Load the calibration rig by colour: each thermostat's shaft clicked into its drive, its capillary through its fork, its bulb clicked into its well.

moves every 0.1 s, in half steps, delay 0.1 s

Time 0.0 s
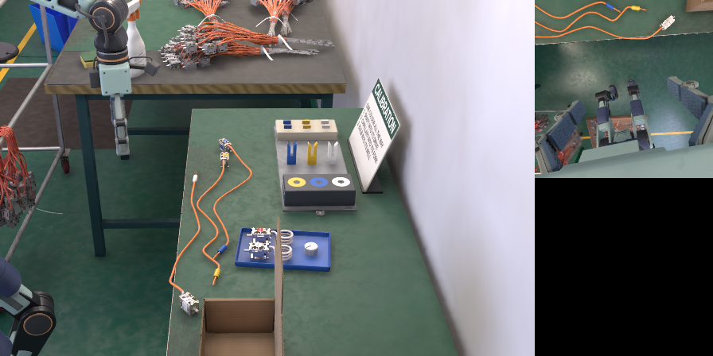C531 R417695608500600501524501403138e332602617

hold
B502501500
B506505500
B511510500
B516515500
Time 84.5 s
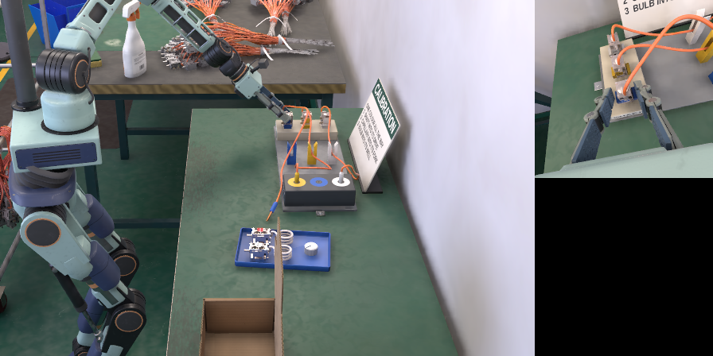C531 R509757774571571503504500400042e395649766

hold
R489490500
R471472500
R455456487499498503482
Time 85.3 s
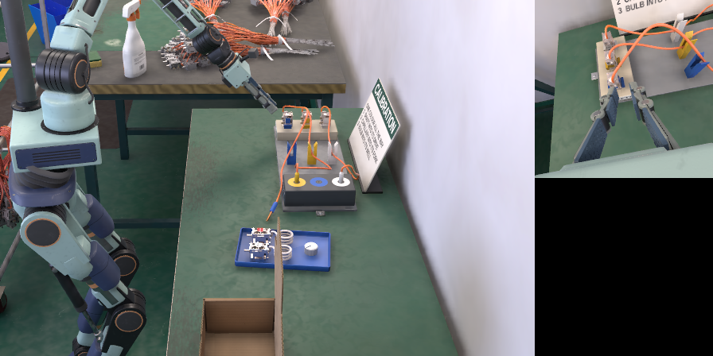C531 R498748764563578506510499401024e396629751

R509510417498482521500
R509508413498478514500
R508508411498474510500
R508512406498470505500
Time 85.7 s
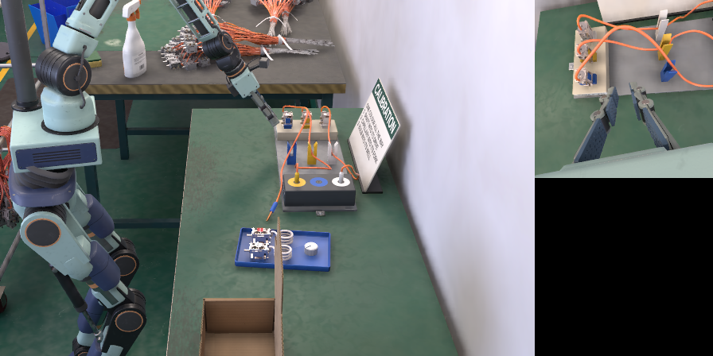C531 R500750745552584513526499404024e412620725

R511512403501466502500e550492381
R509512408503462497500e540500399
R506510421506462493500e532506420
R506510430506462493500e530512436
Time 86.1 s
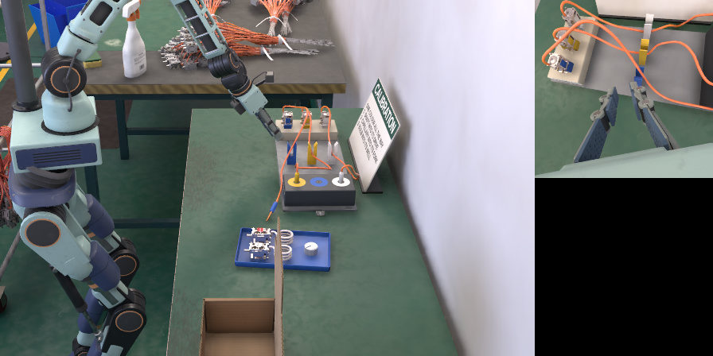C531 R502752729549583526548499412024e419619708

R505510438507464492500e531518442
R504508446509464491500e534522448
R505506452509464491500e533526450
R504506454509464491500
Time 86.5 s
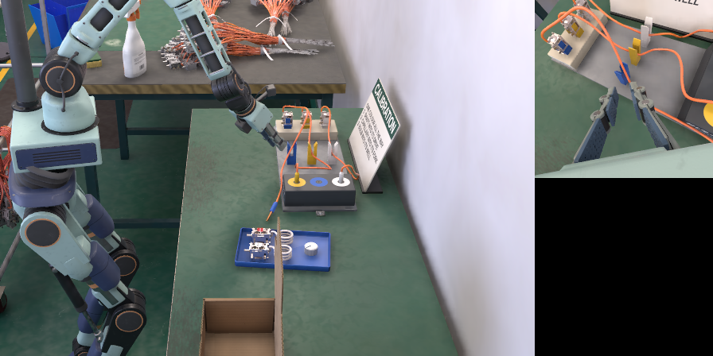C531 R503753715544577547573500431024e428624692

R504506461511466491500
R503506463511468491500
R506512473509472491500
R510520493506480495500
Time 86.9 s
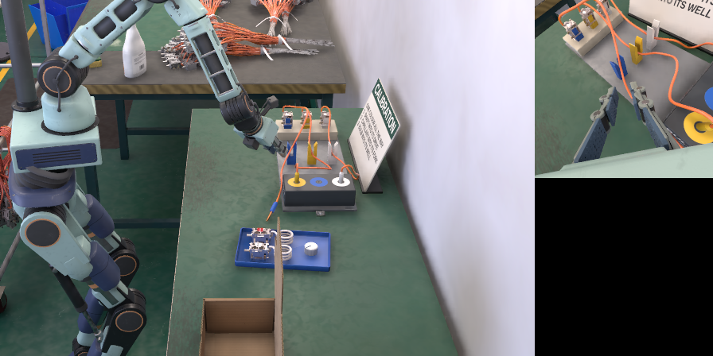C531 R504754707536570562587499451024e435632683

R512522508505488496500
R508514507
R503504501500500500500
hold
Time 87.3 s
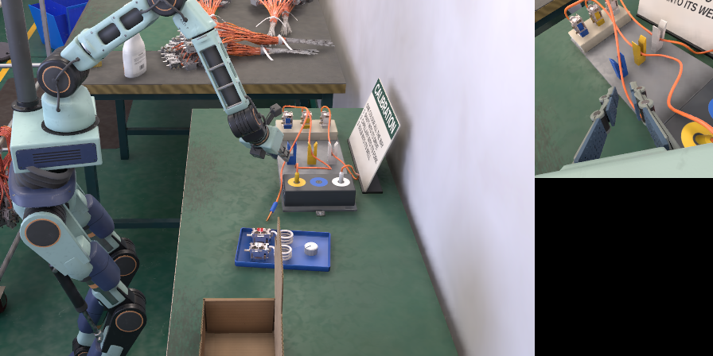C531 R505758708533568566590499456024e438636681

hold
R502504510505506498496
R507510521508512494500
R511520530508512494500
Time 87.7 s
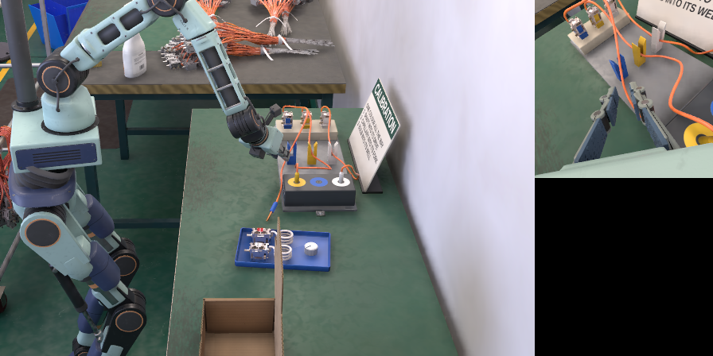C531 R506759710537565566588499452020e439637680

R516524536507508497500
R517524532504504498500
R514520522
R506510513
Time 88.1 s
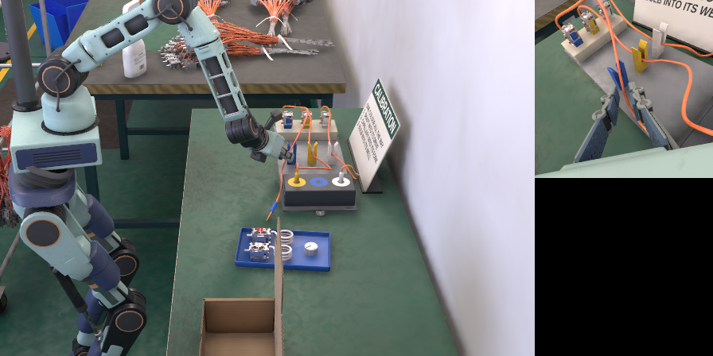C531 R509763717541562567586499449020e442642681

R502504504
hold
R500500500500500500480
hold
hold
